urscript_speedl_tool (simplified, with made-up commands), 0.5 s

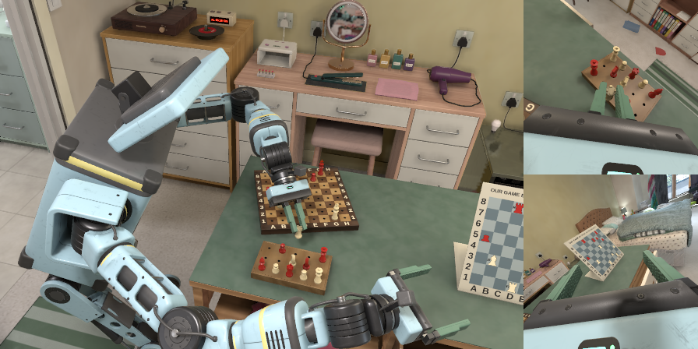R 356 680 527, 93 8 35, 34 15 -93, 110. L 118 828 863, 29 60 -75, -93 0 -36, 16. Base. Camera 1848, 1 60 80, 100 -2 0

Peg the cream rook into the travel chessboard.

right: speedl(in_tool([0.000, 0.000, 0.000, 0.00, 0.00, 0.00]), a=5)
right: rq_move(0)
left: speedl(in_tool([-0.032, -0.038, -0.047, 0.57, -0.01, -0.44]), a=5)
left: rq_move(254)
set_base([0.000, 0.000, 0.000])
